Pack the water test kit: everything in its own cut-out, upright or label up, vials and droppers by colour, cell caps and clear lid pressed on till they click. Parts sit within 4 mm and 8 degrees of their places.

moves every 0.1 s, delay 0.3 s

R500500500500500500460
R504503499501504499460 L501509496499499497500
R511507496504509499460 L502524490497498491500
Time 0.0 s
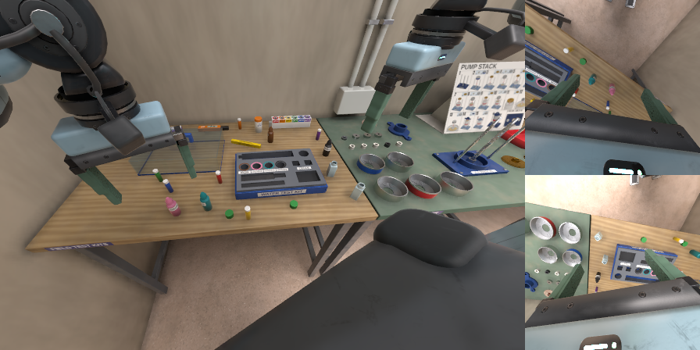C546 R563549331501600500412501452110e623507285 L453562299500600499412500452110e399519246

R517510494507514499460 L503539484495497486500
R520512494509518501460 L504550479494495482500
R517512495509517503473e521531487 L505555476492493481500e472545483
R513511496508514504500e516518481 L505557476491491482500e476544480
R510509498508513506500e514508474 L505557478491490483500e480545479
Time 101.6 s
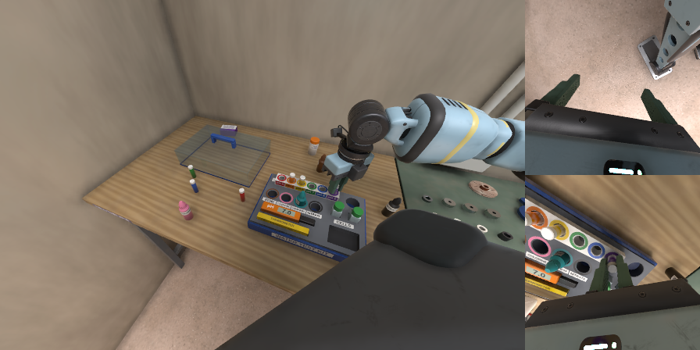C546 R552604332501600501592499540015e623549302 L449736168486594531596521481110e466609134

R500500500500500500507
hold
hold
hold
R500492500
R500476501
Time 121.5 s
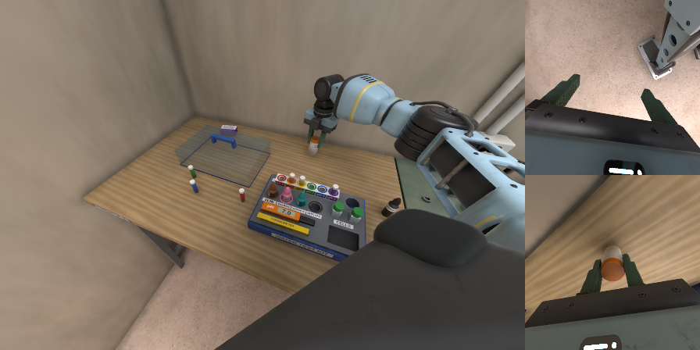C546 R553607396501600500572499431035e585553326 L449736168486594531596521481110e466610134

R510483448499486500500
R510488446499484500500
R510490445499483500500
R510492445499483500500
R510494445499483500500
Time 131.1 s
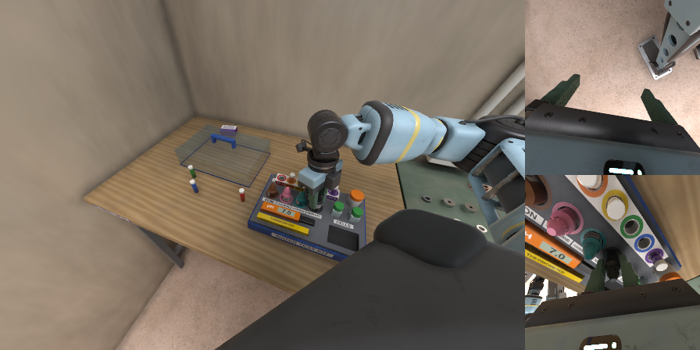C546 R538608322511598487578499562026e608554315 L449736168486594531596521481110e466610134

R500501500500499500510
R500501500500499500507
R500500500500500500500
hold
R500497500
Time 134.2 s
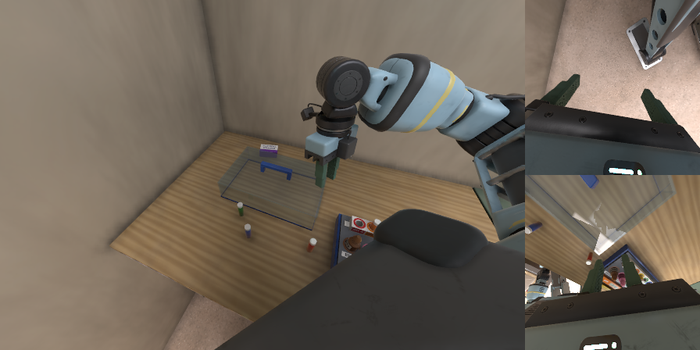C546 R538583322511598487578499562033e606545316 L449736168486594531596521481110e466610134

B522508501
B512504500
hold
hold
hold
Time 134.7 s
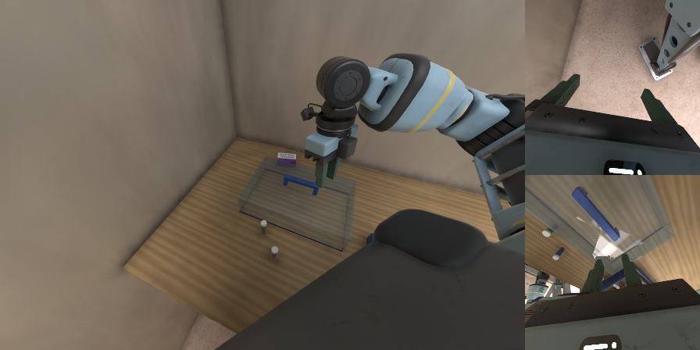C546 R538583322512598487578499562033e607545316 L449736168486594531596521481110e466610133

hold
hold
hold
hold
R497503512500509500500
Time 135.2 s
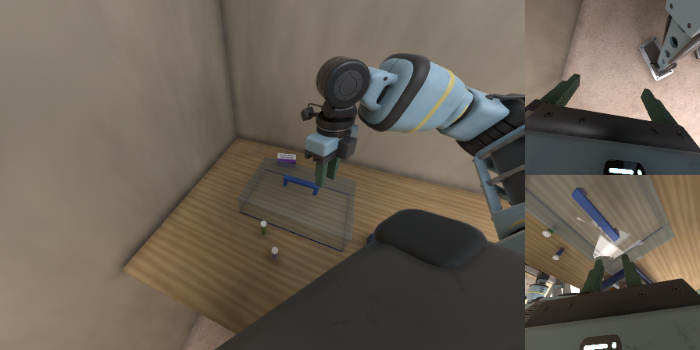C546 R538583322511599487578499563033e606545317 L449736168486594531596521481110e466610134

R493505524501519501500
R491507531502527501500
R490507533502532501531
R491507532502534501500
R491506530503534501500
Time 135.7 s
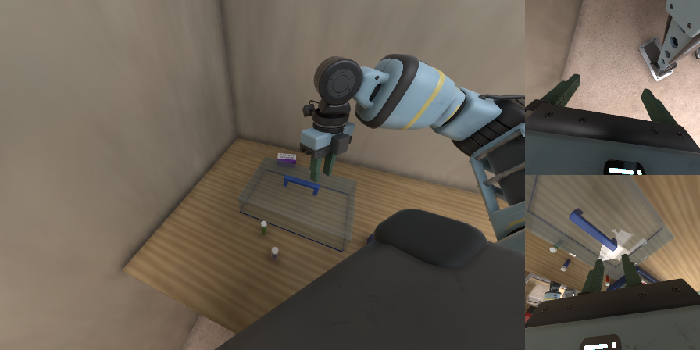C546 R536584329508599486588499547033e605546317 L449736168486594531596521481110e466610134

R492505528503534500500e495498503
R493505527502534500500
R493505526502534500500
R493506526502534499500
R494506526502533499500
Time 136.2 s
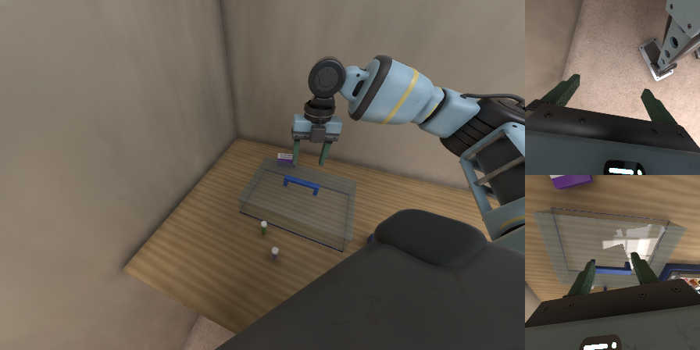C546 R531588345499599489599499486064e602547319 L449736168486594531596521481110e466610134

R494506525502534499500
R494506525502534498500e489499505
R494507526502534498500e487499506
R494509526501534498500e484500507
R494511526501534498500
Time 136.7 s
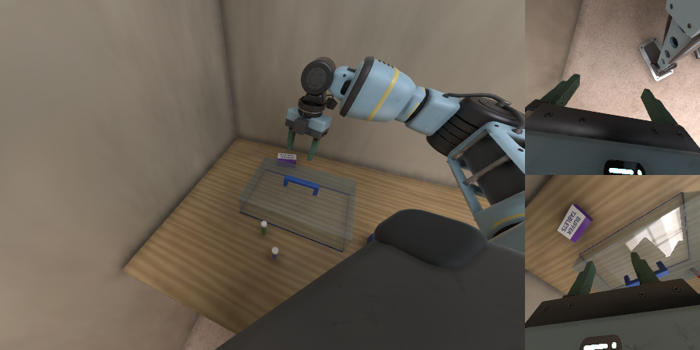C546 R528591359495600495571500430064e597548322 L449736168486594531596521481110e466610134

R494513527501534498500
R495517527501534497500
R495524526500532497500
R495530524500528498500
R497529516500517499500
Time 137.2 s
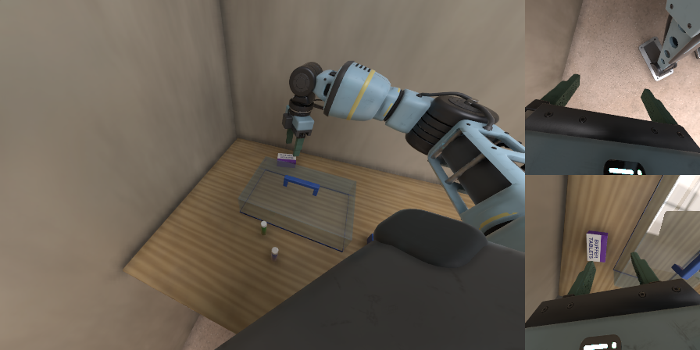C546 R525597373497600499515500401064e588549326 L449736168486594531596521481110e466610134

R499523507501507500500
R500513501501502500500
R500504500
hold
hold
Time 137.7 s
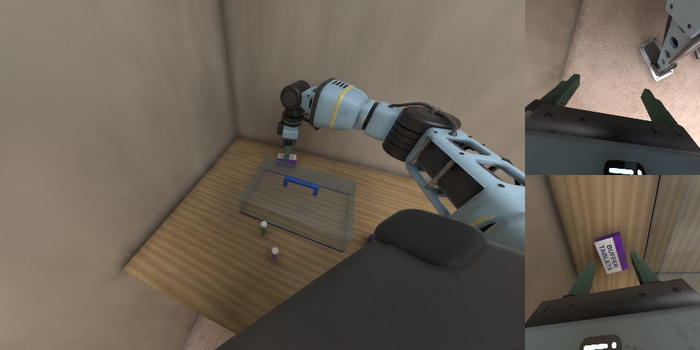C546 R523610381500600500481500402064e579554328 L449736168486594531596521481110e466610134

R501507499500496500500e500498501
R501514499500493499496
R501515500
R500511500
R500506500
hold
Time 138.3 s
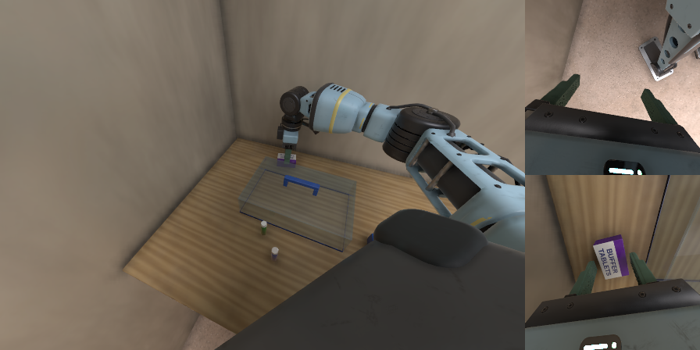C546 R523614381501600500487500401060e579554328 L449736169486594531596521481110e466610134

hold
R500500500500500500485
hold
hold
hold
hold
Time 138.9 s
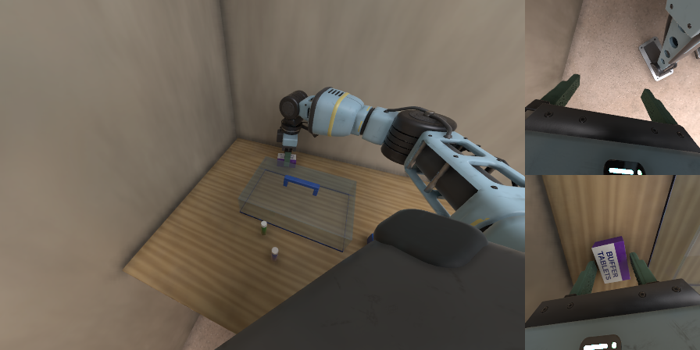C546 R523616381501600500487500401056e579556328 L449736168486594531596521481110e466610134

hold
R501491500
R501483500
R500481501
R500485500
R500491500
R500497500
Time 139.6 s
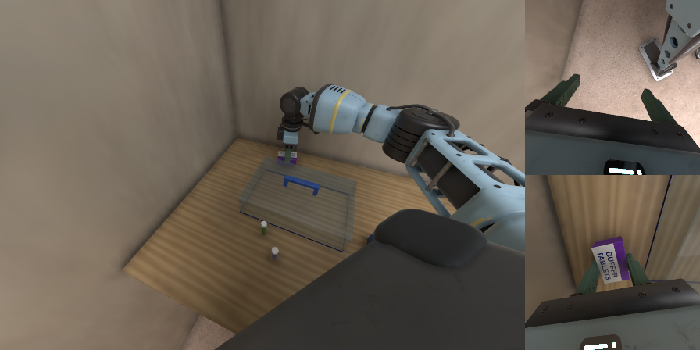C546 R524613381501600500487501401047e579554328 L449736168486594531596521481110e466610134

hold
hold
B500501497
B499503489
B499506477
B499510464
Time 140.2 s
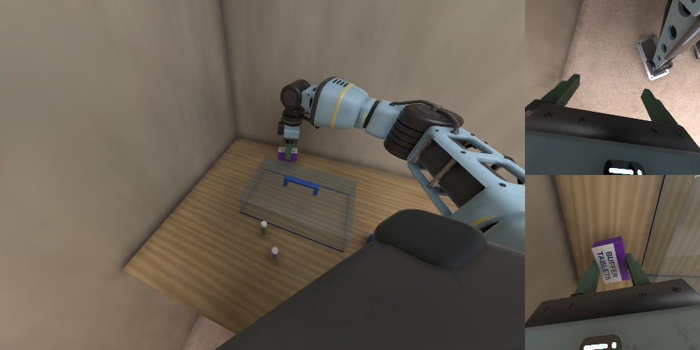C546 R524609381501600500487500401047e579553328 L449736168486594531596521481110e466610134

B498514452
B498517443
B498519435
B498520429
B498521424
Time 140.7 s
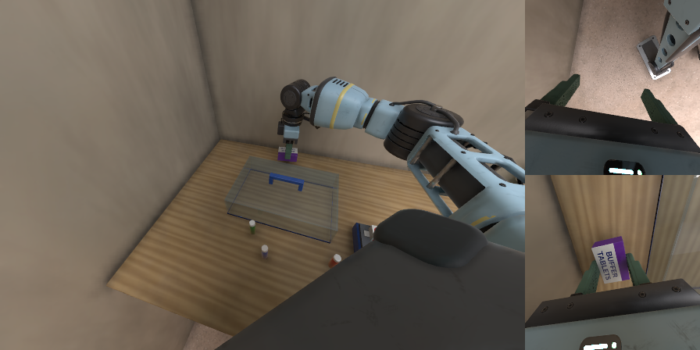C546 R524609381501600500487500401047e577553330 L449736168486594531596521481110e468610133

B498522422
B498522422
B498521425
B498520430
B498518436
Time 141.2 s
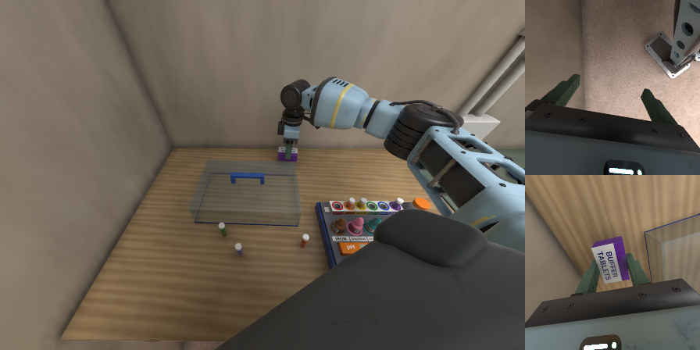C546 R524609381501600500487501401047e576553330 L449736168486594531596521481110e469610133

B499516444
B499513453
B499510465
B499507477
B499503489
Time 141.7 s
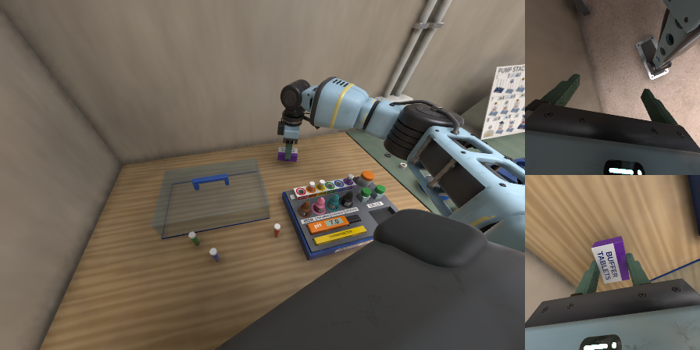C546 R524609381501600500487501401047e578553330 L449736169486594531596521481110e467610134

hold
hold
hold
hold
R502484497500502500500
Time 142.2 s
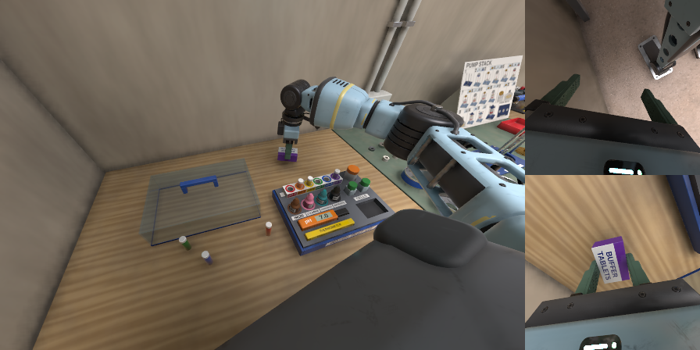C546 R524609381501600500487500401047e579553328 L449736168486594531596521481110e465610134

R507468494500506500500
R516462484500517500500
R524466474499527500500
R528473469499534500500
R528481469499537500500e538492484
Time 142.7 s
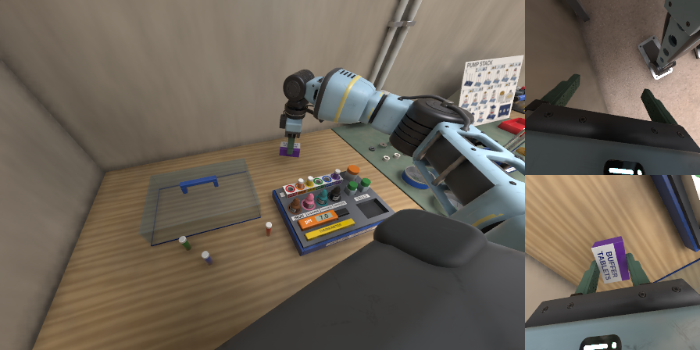C546 R526600379501600501480501402047e581551327 L449736168486594531596521481110e466610134

R527487469499538500500
R526490471499537500500
R525492472499537500500
R525494473499538501500
R524495473499538501500
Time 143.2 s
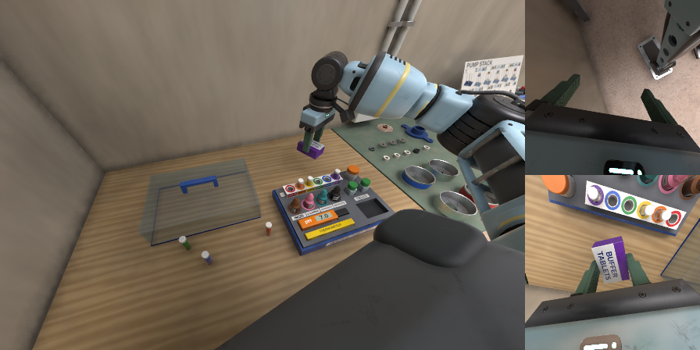C546 R540589364501600501425501434047e600546320 L449736168486594531596521481110e466610134

R524495473499538500500
R524494473499537500500
R524494473499537500500
R524495474499537500500
R524497474499538500500
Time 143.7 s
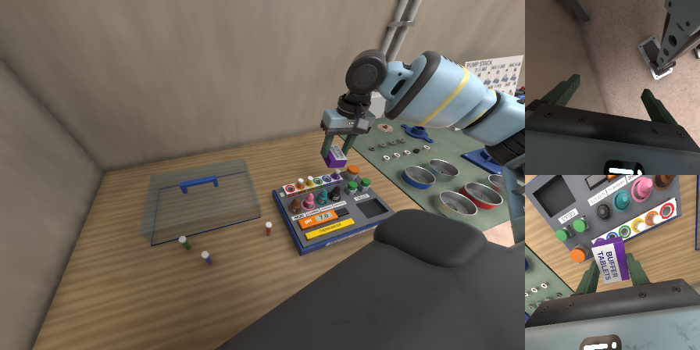C546 R553585349500600501400500497047e616546309 L449736168486594531596521481110e466610134

R525499473499537500500
R526502471499537500500
R527507470500537500500
R528515470500536500500e523501458
R524528474499531500500e520502460
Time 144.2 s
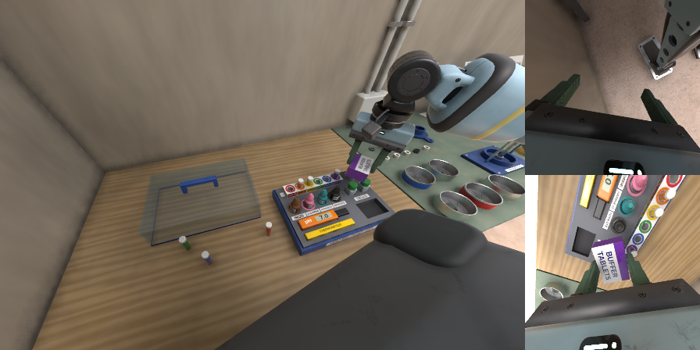C546 R566584335500600501421500562047e629545295 L449736168486594531596521481110e466610134

R519538480499525500500e514501467
R510537489500514500500e508499480
R504529496500505500500e503500492
R500515500e501501499
hold
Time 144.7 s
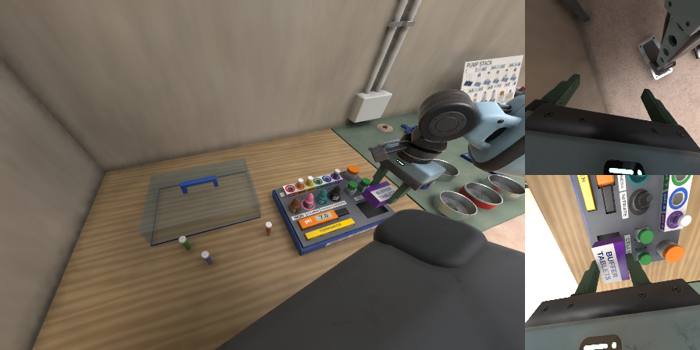C546 R579597321500600501466500594047e639545275 L449736168486594531596521481110e466609134

R500499500500500500500
hold
R500500500
hold
hold
R499502501
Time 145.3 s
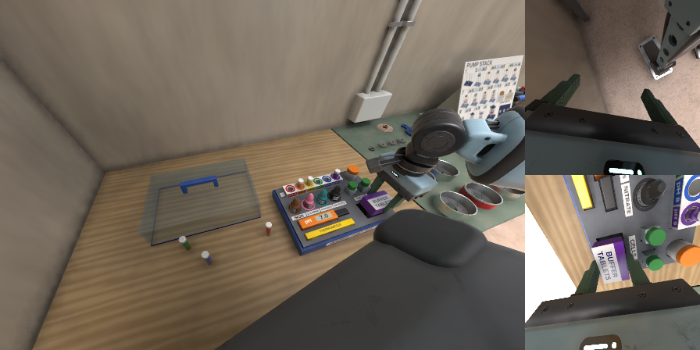C546 R579603321500600501468499595047e640545273 L449736168486594531596521481110e466610134

R498504502
R499505501500500501500
R500507500
R500509500
R500511500
R500513500
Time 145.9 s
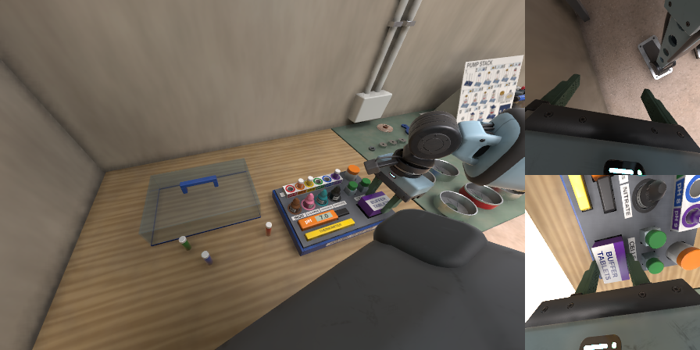C546 R579605321500600501468499595047e640545274 L449736168486594531596521481110e466610134

R500510500
R500505500
hold
hold
R500500500
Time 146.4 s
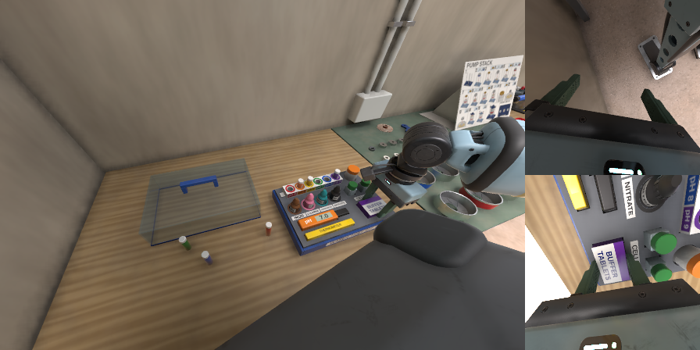C546 R579610321500600501468499595047e640545274 L449736169486594531596521481110e466610134

hold
hold
hold
R500500500500500500507
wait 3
R499495499
R496481497500499500500
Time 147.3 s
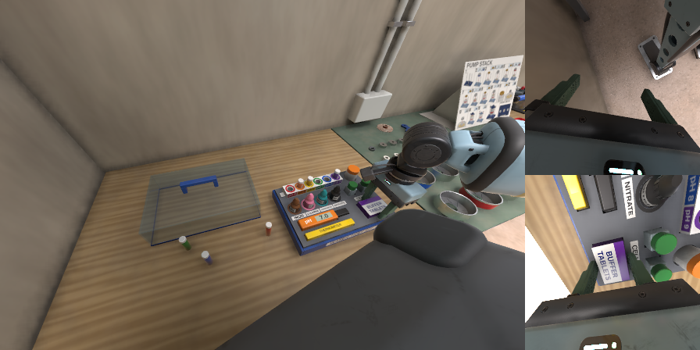C546 R579610321500600501468499595054e640545274 L449736168486594531596521481110e466610134

R487470495500496500500
R471470493500491500500
R458476491500487499478
R452484490500484499500
R452491490499482500500
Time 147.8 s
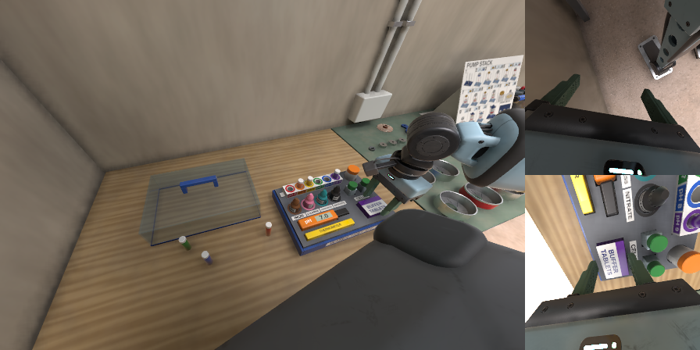C546 R576603320499600501466499594054e639545275 L449736169486594531596521481110e466610134

R454496490499482501500
R455499491500482500500
R456500492500482500500e463500541
R456500492499482500500
R456500492500482500500
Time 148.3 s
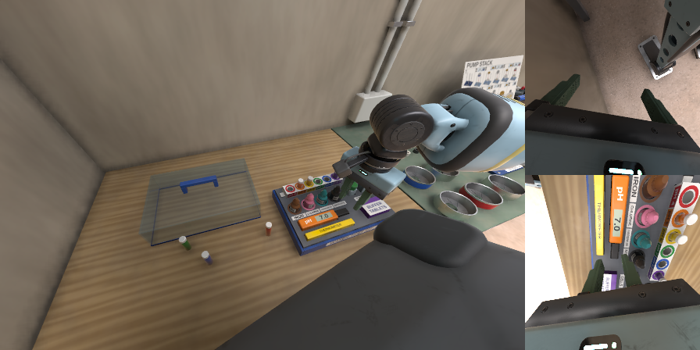C546 R552595315500600500440500580032e627546297 L449736168486594531596521481110e466610134

R455502491500482500500
R453504491500482501500
R451507491500483501500e448503526
R452512490500485500500e448504522
R459515492500488500500
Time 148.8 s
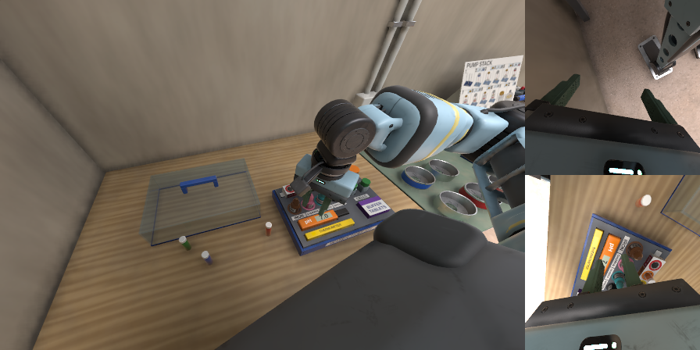C546 R528595311501600500417500556032e604548318 L449736168486594531596521481110e466610134

R474518495500493501500
R489518498500497501500
R498510499
hold
R500499500500500500500
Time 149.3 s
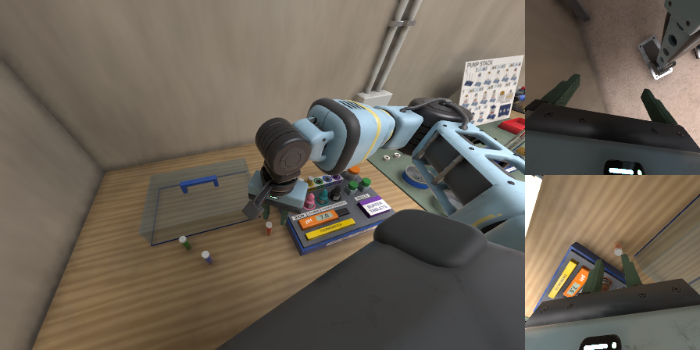C546 R506602307500600500406500534032e580551328 L449736168486594531596521481110e466609133

hold
R499501501
R496503501
R495505501501500499500
R496507501
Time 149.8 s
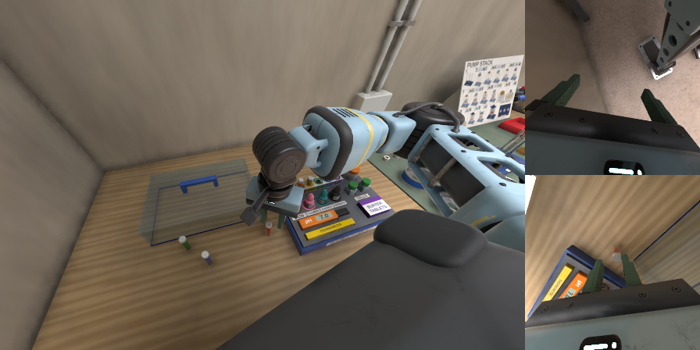C546 R505604306500600500406500533032e579552328 L449736168486594531596521481110e466609133

R498510501
R500514501
R500515500500500500496
R500512500
R500508500
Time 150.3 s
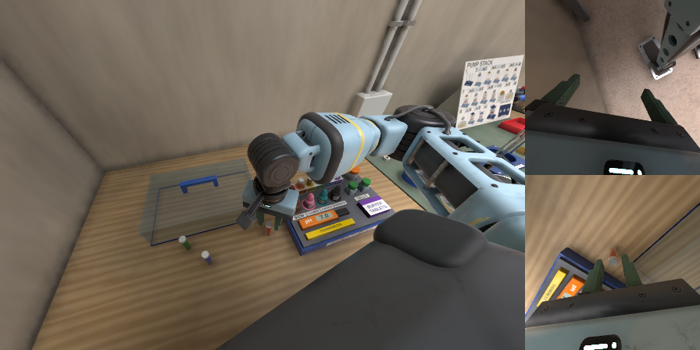C546 R503608307501600501406501533032e577554328 L449736168486594531596521481110e466609133

hold
hold
R500500500500500500485
hold
hold
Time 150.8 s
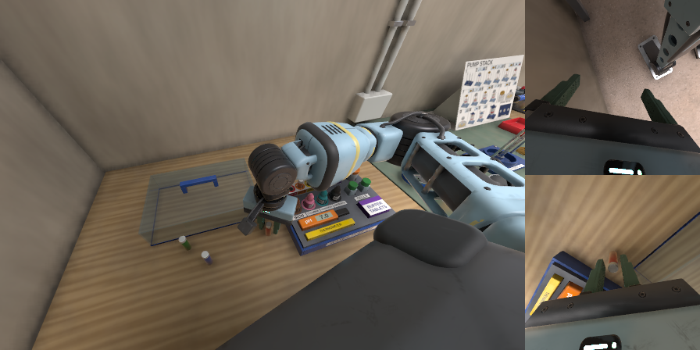C546 R503613307501600501406501533028e577557328 L449736168486594531596521481110e466609133

hold
R500500500500500500497
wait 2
R501486502500501500500
R504473505500503500500
R511466515500507500500e516480498
R517468526500512500500e523480495
R521474535500515501500e529485492
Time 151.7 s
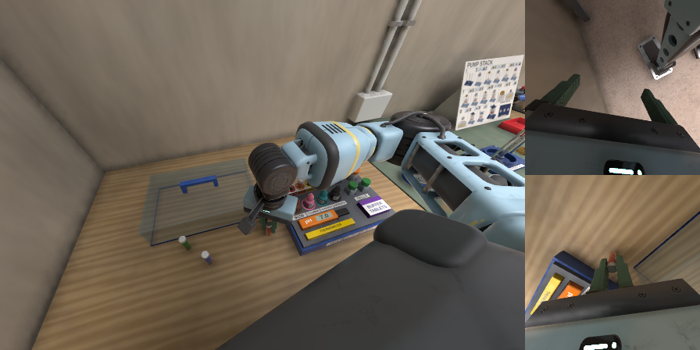C546 R503611307501600501406501533015e577556328 L449736168486594531596521481110e466609133

R523482538500516501500
R524487539500516501500
R523491537500514500500
R517499529500510500500
R510505519500506500500
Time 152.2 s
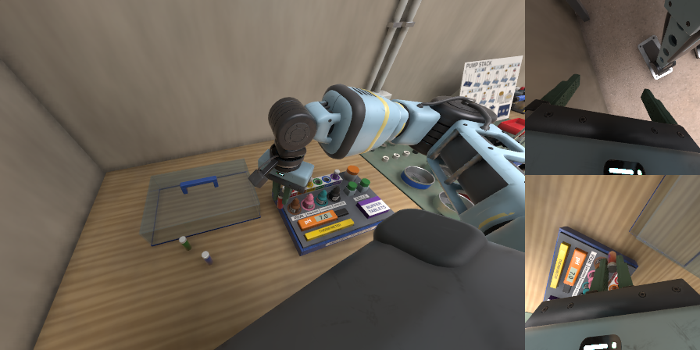C546 R512596322500600501415500553015e589548325 L449736169486594531596521481110e466610134

R505505508
R502502502
hold
hold
R499501502501500500500
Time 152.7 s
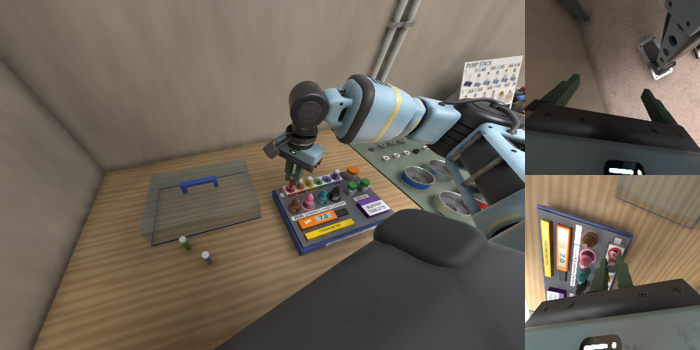C546 R520596334500600500425500566015e597548322 L449736169486594531596521481110e466610134

R498501504501500499500
R498502503501500499500
R499502501
R500506500
R501510500
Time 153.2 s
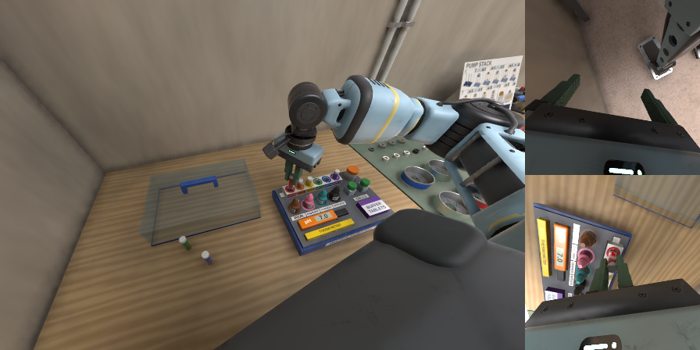C546 R520596335501600501425500566015e596549322 L449736169486594531596521481110e466610134

R501515500
R500517500
R500514500
R500508500
R500504500
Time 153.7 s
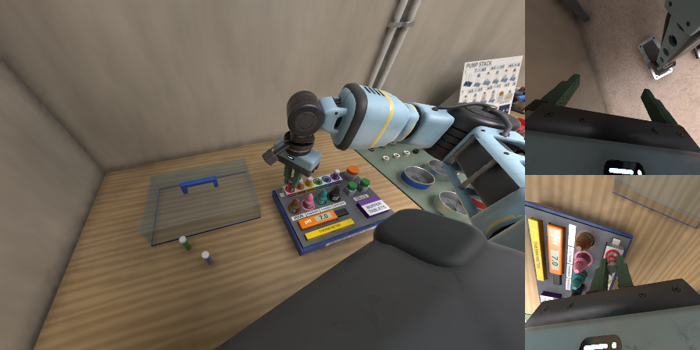C546 R520602336501600502425499566015e596551322 L449736169486594531596521481110e466610134

hold
hold
hold
R500499500500500500507
hold
R500500500
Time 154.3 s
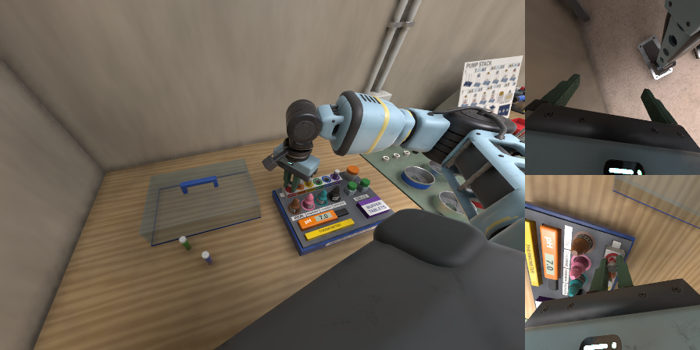C546 R520605336501600502425499566015e596552322 L449736169486594531596521481110e466610134

hold
R499492499e499493501
R497477497500499500500
R487467492500497500500
R474466485500494500500
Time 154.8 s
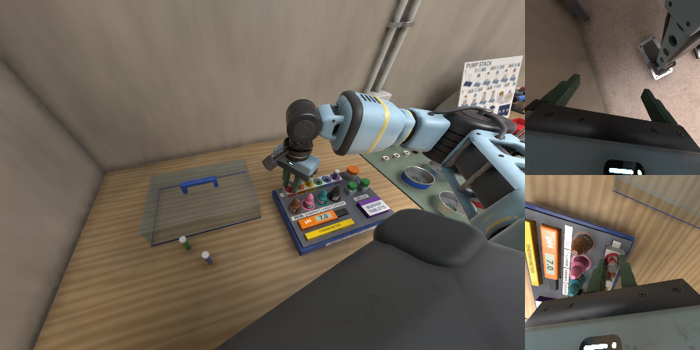C546 R520605336501600502425499566022e596552322 L449736169486594531596521481110e466610134

R462472479500491500510
R455481475499489500500
R451490473499487500500e451493512
R451496473499486500500e447493508
R451498473500485500500e448495505
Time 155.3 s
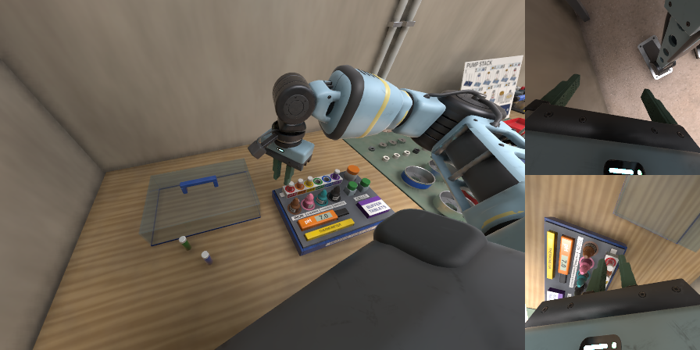C546 R510590330500600502420499560023e586546326 L449736169486594531596521481110e466610134

R451500473500485501500e446496501
R451502473499485500500
R451501473499486501500
R451506473500487501500
R452512474500487501500
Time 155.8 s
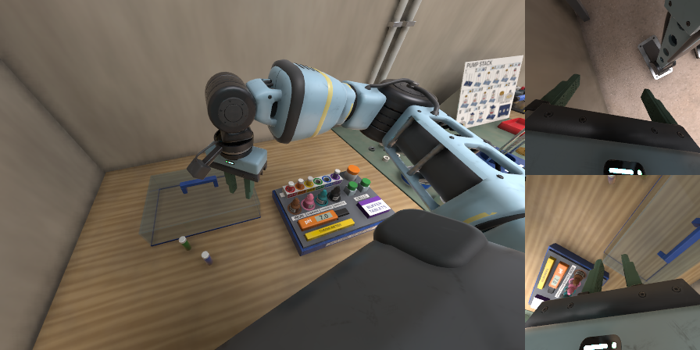C546 R484587315501600501407500537032e558543330 L449736168486594531596521481110e466610134

R457520477500489500500
R464529481500491500500
R474533486500494501500e477514490
R487530493500497501500
R497521498
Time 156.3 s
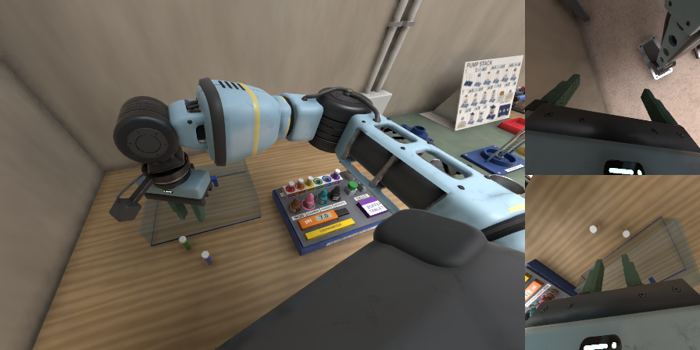C546 R458592301501600500401501513032e531545325 L449736168486594531596521481110e466610134

hold
R500502501
hold
R500500500
R499501500
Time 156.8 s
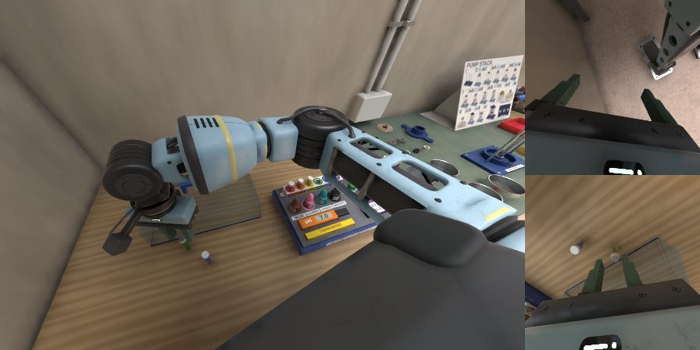C546 R451604297500600500400500507032e524551322 L449736168486594531596521481110e466610134

R497503501501500499500
R497505501
R498507500
R500510500
R500515500
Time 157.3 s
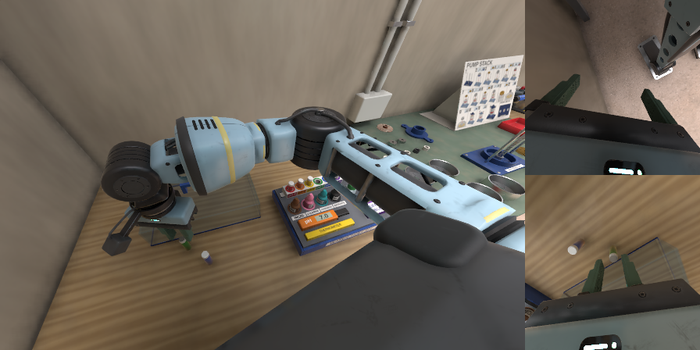C546 R450605298501600501400501507032e524551321 L449736168486594531596521481110e466610134

R500515501500500500496
R500512500
R500507500
hold
hold
